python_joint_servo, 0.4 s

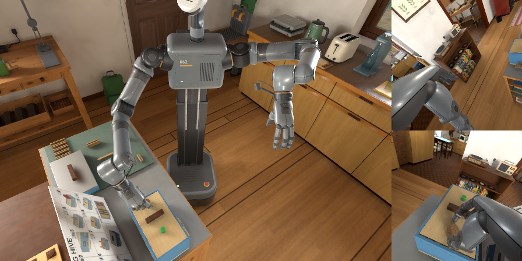R joints 32 37 -14 76 67 -71 -12, 654 -260 158, -18 27 -95, 88 47 -3, 20, tips 17 21 123, 26 69 125, 6 45 64, -14 43 57. L joints 78 93 -60 106 -94 69 -144, 557 252 443, 0 0 -100, -100 0 0, 96, tips 17 13 122, 29 -106 123, 6 -107 125, -18 -107 121. Torso joints 822. Base. Camera 1123 -123 1088, -68 9 -73, 9 99 3
right.servo_j([0.556, 0.640, -0.242, 1.324, 1.175, -1.231, -0.206])
right.gripper.move(0.020)
right.move_thumb(0.017, 0.021, 0.123)
right.move_index(0.026, 0.069, 0.125)
right.move_middle(0.006, 0.045, 0.064)
right.move_ring(-0.014, 0.043, 0.057)
left.servo_j([1.362, 1.620, -1.048, 1.855, -1.636, 1.198, -2.510])
left.gripper.move(0.096)
left.move_thumb(0.017, 0.013, 0.122)
left.move_index(0.029, -0.106, 0.123)
left.move_middle(0.006, -0.107, 0.125)
left.move_ring(-0.018, -0.107, 0.121)
torso.move(0.822)
base.move(0.000, 0.000, 0.000)

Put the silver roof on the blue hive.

right.servo_j([0.448, 0.716, -0.166, 1.517, 1.126, -1.258, -0.018])
right.move_index(0.026, 0.071, 0.125)
right.move_middle(0.006, 0.044, 0.074)
right.move_ring(-0.013, 0.041, 0.066)
left.servo_j([1.363, 1.620, -1.047, 1.856, -1.637, 1.199, -2.509])
